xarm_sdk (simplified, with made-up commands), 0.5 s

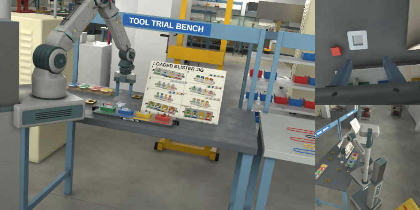R 542 93 919, 0 0 -100, 57 -82 0, 60. Base. Camera -679 -1470 1423, 66 70 -26, 74 -66 11
arm.set_servo_cartesian([542.4, 93.1, 919.1, -179.9, -0.1, 34.5])
arm.set_gripper_position(466)
base.move(0.0, 0.0, 0.0)

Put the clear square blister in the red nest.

arm.set_servo_cartesian([544.8, 121.7, 897.2, -179.5, 0.1, 34.5])
